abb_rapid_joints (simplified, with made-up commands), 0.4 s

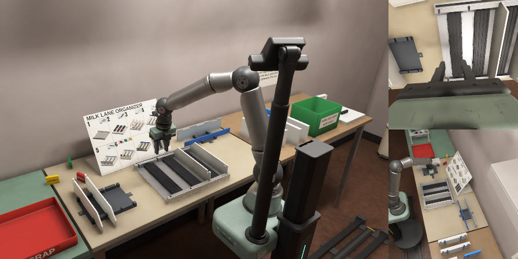R joints -24 15 7 108 -7 51 36, 464 227 180, 12 0 -99, -2 -100 0, 40. Torso joints 511. Base. Camera -599 903 917, 70 -56 -45, -61 -79 5
MoveAbsJ [-24.2,15.3,6.5,108.2,-6.8,50.9,35.6], v10, fine, tool0;
g_MoveTo 39.6;
Set_torso [511.3];
Set_base [0.0,0.0,0.0];

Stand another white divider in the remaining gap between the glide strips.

MoveAbsJ [-32.3,24.4,8.9,94.3,-7.8,58.4,44.8], v300, fine, tool0;
Set_base [0.0,0.1,0.0];
